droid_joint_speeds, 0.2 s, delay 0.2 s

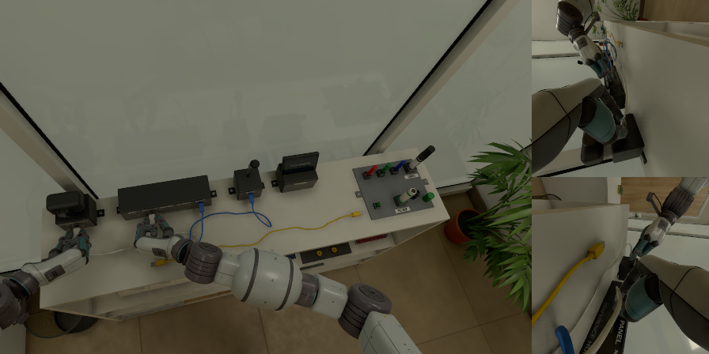R joints 46 5 -77 96 5 -37 -36, 539 382 51, 82 29 -49, -32 95 2, 3, tips 21 42 153, 24 74 156, 8 56 78. L joints -42 64 24 104 -24 23 13, 482 585 51, 83 18 -52, -25 96 -7, 3, tips 21 -42 153, 24 -74 155, 9 -56 78. Torso joints 555. Camera 233 162 1054, 43 -10 -90, 3 -99 13

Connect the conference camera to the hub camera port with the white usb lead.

[0.01, -0.01, 0.00, -0.04, 0.02, 0.03, 0.00, 1.00, 0.000, 0.000, 0.000, 0.000, 0.000, 0.000, 0.000, 0.000, 0.000, 0.05, 0.02, -0.04, -0.03, 0.01, 0.01, 0.00, 1.00, 0.000, 0.000, 0.000, 0.000, 0.000, 0.000, 0.000, 0.000, 0.000, 0.000]
